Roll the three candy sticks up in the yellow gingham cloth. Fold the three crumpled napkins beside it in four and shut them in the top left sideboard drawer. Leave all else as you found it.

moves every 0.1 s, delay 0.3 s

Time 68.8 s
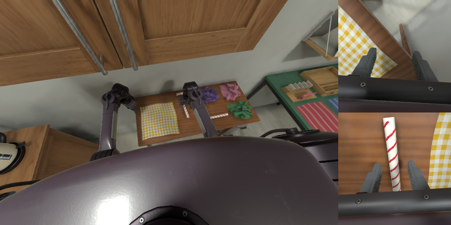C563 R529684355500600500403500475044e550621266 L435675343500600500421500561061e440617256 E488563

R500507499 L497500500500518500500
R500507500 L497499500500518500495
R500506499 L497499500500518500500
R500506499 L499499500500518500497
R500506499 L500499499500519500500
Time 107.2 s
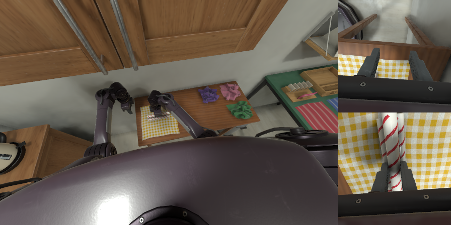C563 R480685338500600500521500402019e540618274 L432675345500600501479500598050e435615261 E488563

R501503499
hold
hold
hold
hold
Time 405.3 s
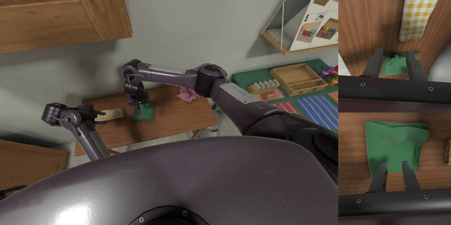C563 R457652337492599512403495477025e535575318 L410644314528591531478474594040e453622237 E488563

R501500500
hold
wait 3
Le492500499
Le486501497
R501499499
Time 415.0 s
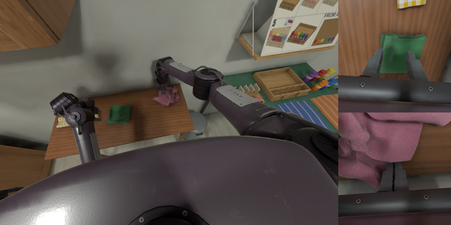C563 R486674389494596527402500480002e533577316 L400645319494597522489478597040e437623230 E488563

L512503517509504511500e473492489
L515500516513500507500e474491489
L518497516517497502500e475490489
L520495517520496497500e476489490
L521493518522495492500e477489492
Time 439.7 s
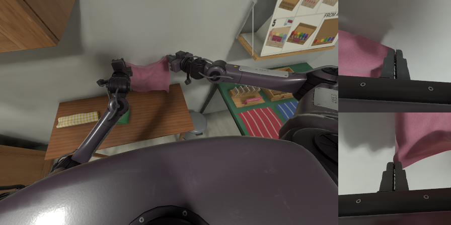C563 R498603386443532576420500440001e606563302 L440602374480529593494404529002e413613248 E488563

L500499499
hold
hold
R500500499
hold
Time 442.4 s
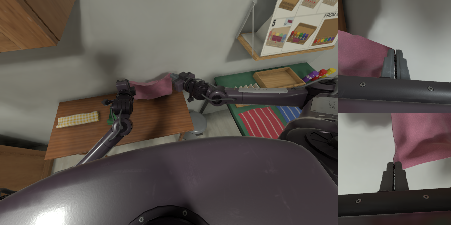C563 R503621366443533575420500440001e611568295 L443621354481536591493407535002e409615231 E488563

R506526470499500499500 L505525470496499499500e497498484
R505525470499500499500 L505526471496500499500
R505525471498500499500 L506526471496500499500
R505526471498500498500e497511497 L506526471495500499500
R505525471e496511498 L505525471495500499500
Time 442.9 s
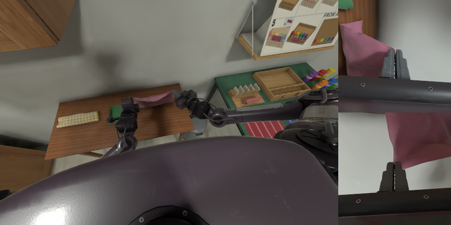C563 R507636349443536574420500440001e612574290 L447636337482543588491410542002e407613220 E488563

R505523472499500499500e496512497 L505524472496500499500
R505521472498501499500 L505522472496500499500
R505519472498500498500 L505519473495500499500
R505516474498500498500 L505516474495500499500
R505515475498500499500 L505515475495500500500
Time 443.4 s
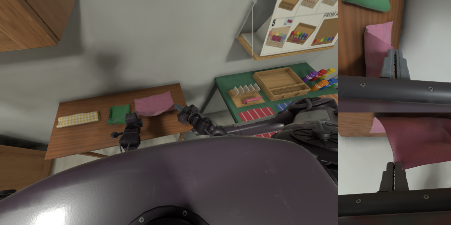C563 R510648335444539573420500440001e611579289 L450648323482550585490413549002e407612213 E488563

R505513475498500499500 L505513476496500500500
R504512476498500498500 L504512476496500499500
R504511477 L504511476495500499500
R504510477499500499500e497507497 L504510477495500499500
R504508477498500498500 L504508478496500499500
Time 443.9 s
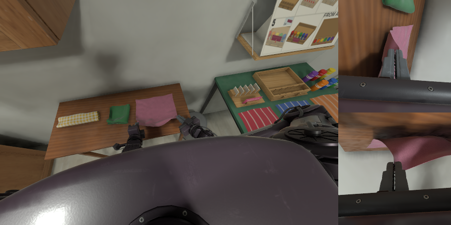C563 R513657320446544571420500440001e610585284 L453657308483558580488419557002e407610205 E488563

R504505480 L504506480496500499500
R502503487499500499500 L503503488
hold
hold
hold
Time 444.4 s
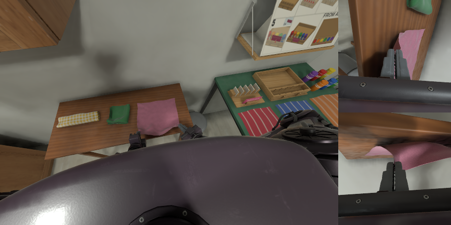C563 R515662310447547570420500440001e609588282 L455662298484564575487423563002e407608201 E488563

hold
hold
Le496500506
R500499499 Le490500515
Le488500520
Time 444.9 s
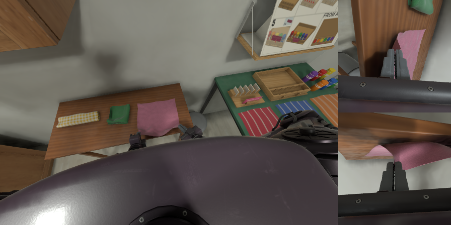C563 R515662310447548570420500440001e609588282 L455662298484564575487423563002e407608201 E488563

Le488500521
Le489500521
R499496503498501499500 L499496502498500499500
R499491508494503498500 L498491507495500498500
R498488512491504497500 L497487512494501497500e491496512
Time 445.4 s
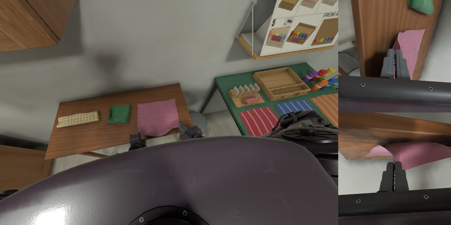C563 R515661310447548570420500440001e609588282 L455662298484564575487423563002e402608210 E488563

R497486515490504496500 L497486516493502497500
R496486518489504495500 L497487519492502497500
R495487520489505495500 L497487521492502497500
R496489520489505496500 L497488522492502496500e489491506
R496491519490504496500 L497491521493502496500e501499492
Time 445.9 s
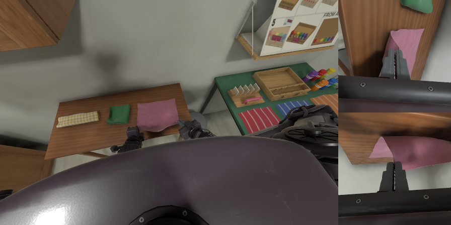C563 R513655318455562565416496446001e612580285 L454656306489573567485432572002e397606217 E488563

R496493519490504496500 L497492519494502497500e525514478
R496495518490504496500 L497494518493501497500e548527475
R498497519490504496500 L495497519493501497500e561531484
R498499521490505495500 L494499521493502497500e566531498
R497502525488506494500e472506531 L494501525492502497500e573528516
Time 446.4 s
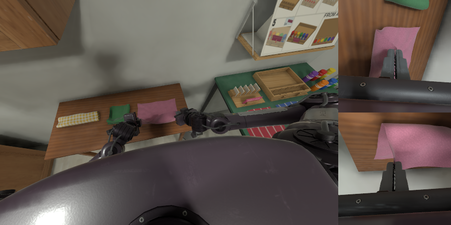C563 R511651328465575557411493454001e613574289 L452651317495581558484442580002e399607214 E488563

R495504529486506494500e465505534 L493503529490502497500
R495506530485507493500 L494506531489502496500
R495509527485507493500 L495508530490502496500
R495512524485507493500e461501526 L496510527491502496500
R496514522486506494500e460497524 L495512525491502496500
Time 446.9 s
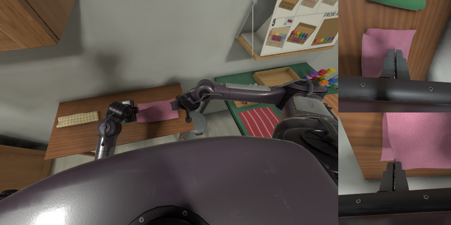C563 R509652343477588542407493465001e601575302 L448652331502590544483457589002e436622217 E488563

R496514521487506494500 L496514523491501496500
R496516519487506494500 L496516520491501497500
R496517516488506495500 L496517516491502497500
R497518513490505496500 L497517514493502497500
R499517510494503497500 L498516511496500498500
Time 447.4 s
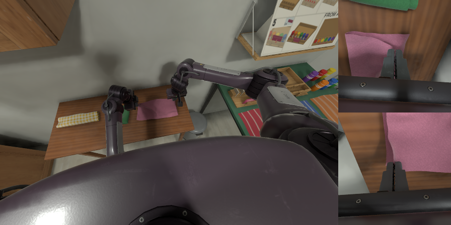C563 R506660357494599516402497479001e576576316 L446660346511597524484478596002e451621245 E488563

R499516507 L498515508
R499515505 L499514505
R500512503 L499512503
R500506502 L499507501
R500502500
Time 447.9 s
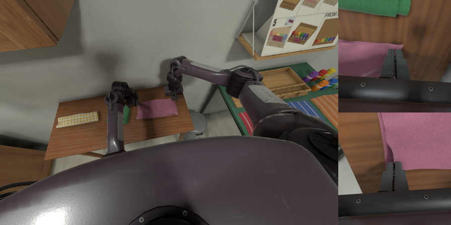C563 R506669362499600505401500484001e565578318 L445669352514598516484486598002e449618253 E488563

hold
hold
hold
R500499499501500500510 L500500499500501500510
R500499499501500500506 L500500499500501500506
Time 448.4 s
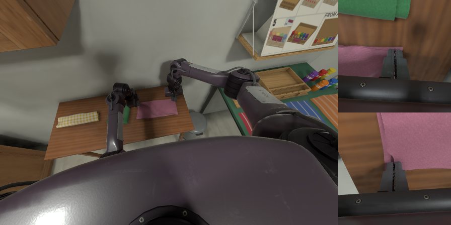C563 R506672363499600506401500484001e563579318 L445672353514598517484485598002e448618254 E488563

R500499499500500500509 L500499499500500500509
hold
hold
hold
R500499498500500500505 L500499499500500500505
hold
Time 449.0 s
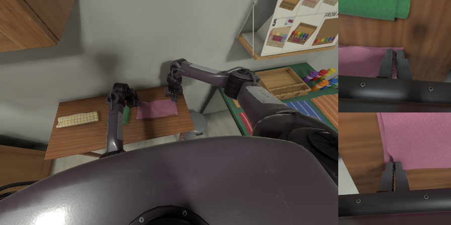C563 R506672363499600506401500484010e563579318 L445672353514598517485486598008e448618254 E488563

hold
R502499499 L499499501
R505499500 L499499504
R510499501 L499499506
R514499501 L499499508
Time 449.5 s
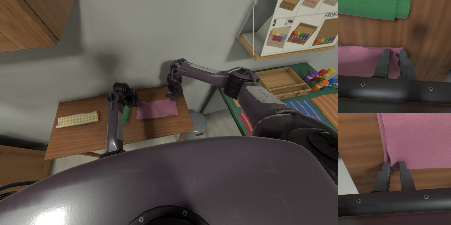C563 R506672363499600506401500484015e563579318 L445672353514598516485486598016e448618254 E488563

R513499501 L498499509
R510499500 L499499507
R506496500 L499494504
R502491499 L500487500
R501485499 L500480499
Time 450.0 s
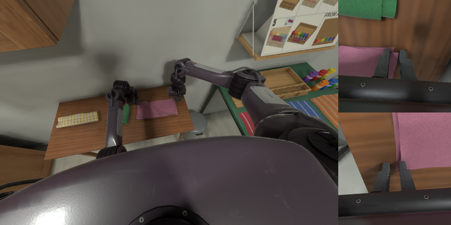C563 R512672364499600506401500484015e568579317 L444672358514598516485486598016e446616259 E488563

R500480499 L500477499
R500483499 L500482499
L500491499
R500499499 Le495498505
R498495498501500500509 L499496499500500500508
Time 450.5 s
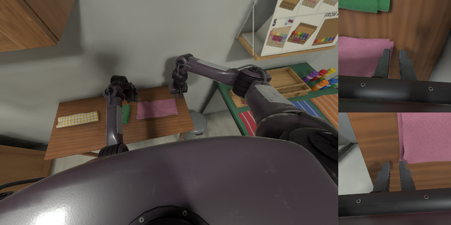C563 R512665365499600506401500484015e570576318 L444663358514598517485485598016e448615260 E488563

R495486496503500501500 L499491498
R494483495503500501500 L501489497
R497489496 L501493497e498497505
Le494496507
hold
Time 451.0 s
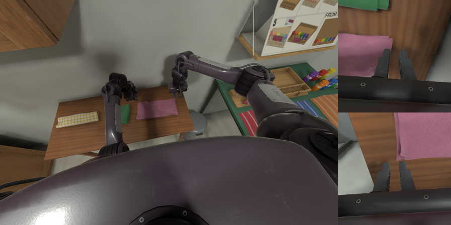C563 R511661364498600509401499484015e572576317 L444660358514598517485486598016e448615261 E488563

R498498499501500500518e498496502 L500499499500500500508e494497508
R492488493502500500500e499488505 L501494497e497497507
R487478489503500501500e500482506 L500491495
R491483491503500501500e499486505 L500493495
Re498496502
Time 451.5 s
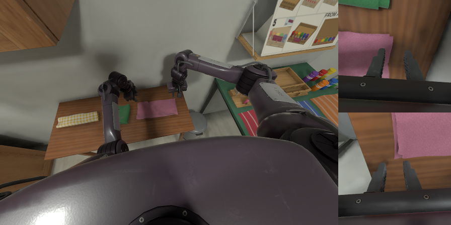C563 R509657362498599511401499484033e573573318 L444658357513598517485485598032e447614263 E488563

R500500499
L500500500
hold
hold
hold
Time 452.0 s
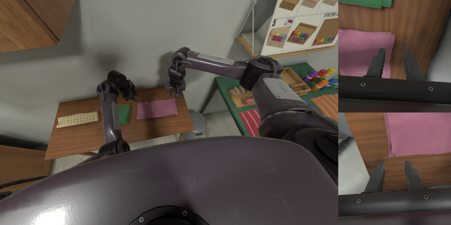C563 R507654360497599513401499484033e573569319 L444657357514598516485486598032e448614263 E488563

L500499498
hold
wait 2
Le496497506
Le493495510
Le491494511
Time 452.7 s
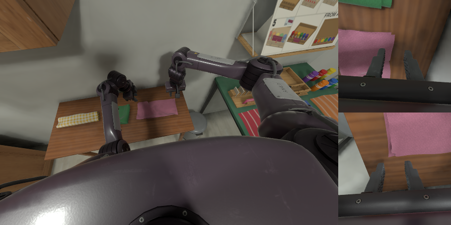C563 R507654360497599513401499484033e573569319 L444657356514598517485486598032e448614263 E488563

Le489493512
Le488493512
L500498499e486493512
Le484493511
L500498499500500499500
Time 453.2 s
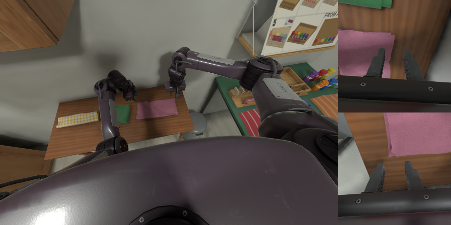C563 R507654360497599513401499484033e573569319 L444657356513598517485485598032e446612266 E488563

hold
hold
hold
L500497500501499500500
L500494503502498500500e492497503
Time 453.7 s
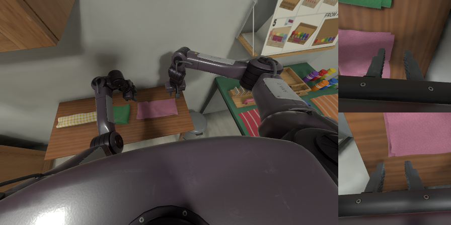C563 R507654360497599513401499484033e574569319 L444657357514598517485485598032e442610270 E488563

L500489507503496501500e489495506
L501484512504494501500e488494507
L502480515505492500500e486493508
L504476517506491500500e483491509
L505475517507490499500e481490509
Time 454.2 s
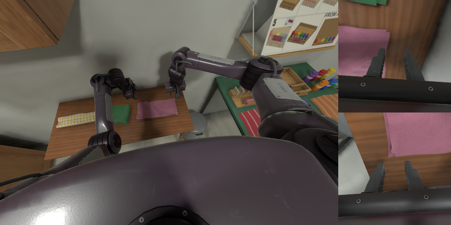C563 R507654360497599513401499484033e574569319 L445653360512597522479481596032e439609271 E488563

L507474517507488498500e479488510
L509474515507488497500e477486510
L510476513506487496500e476484510
L511480509505487495500e476483510
L511485504504487494500e475482509
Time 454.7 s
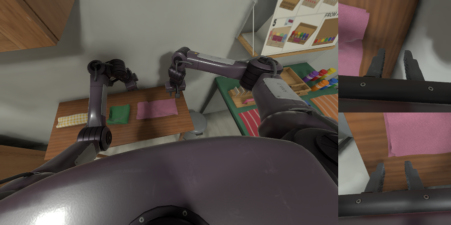C563 R507654360497599513401499484033e574569319 L448640370508593536459470586032e429603275 E488563

L509491499502486493500e474481507
L506497494500485493500e475479507
L503503490498484493500e475478505
L499510485495483493500e476477504
L494515480493483493500e477478502
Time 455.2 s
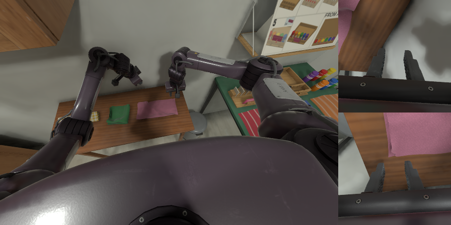C563 R507654360497599513401499484033e574569319 L453633373507590543438471572032e418596279 E488563

L488519476492482493500e478479500
L483521472491480494500e479479499
L480522470490480495500e481480498
L477522468489480496500e483481497
L475521468489480497500e485482497
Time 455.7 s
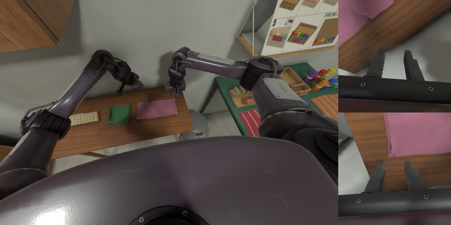C563 R507654360497599513401499484033e574569319 L449643361505594533412488546032e401582279 E488563

L475519468489480498500e487485496
L477517469490481499500e489487496
L479514472492484499500e491488497
L482511476493486499500e493491497
L486508481494489500500e496494498
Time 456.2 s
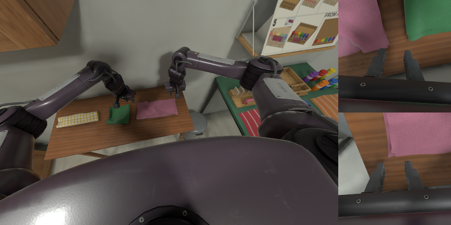C563 R507654360497599513401499484033e574569319 L436654344500599515401499511032e392573275 E488563

L490505485495492500500e498495500
L494502491497495500500e500498501
L498500496e501500501
L500500498e502500502
hold
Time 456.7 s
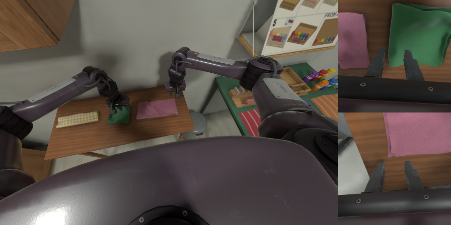C563 R507654360497599513401499484033e574569319 L428659336499600505400500492032e389570273 E488563

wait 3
L501499500
hold
hold
L502510500500500502500
L503520501499500503500
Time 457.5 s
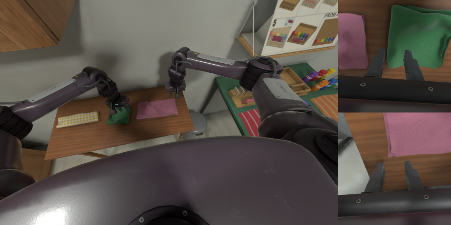C563 R507654360497599513401499484033e574569319 L428659335499600505400500492032e389570273 E488563

L503521501498499503500
L501517501499499503500
L500515499499500503500
L500513498
L501510499
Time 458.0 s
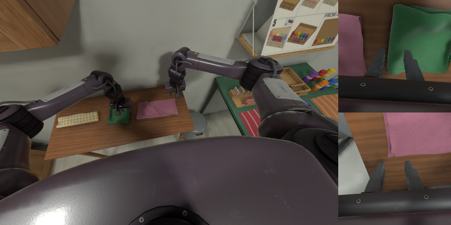C563 R507654360497599513401499484033e574569319 L429668336495600503401495491032e394573277 E488563

L500509499
R500499499 L500507499
L500505499
L501502499
hold
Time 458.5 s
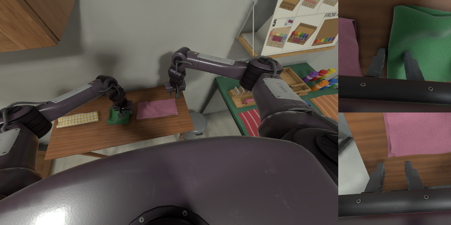C563 R507654360497599513401499484033e574569319 L429674336493600502401493491032e396576278 E488563

hold
hold
L501502499501500500495
hold
L500502499500500500500
hold
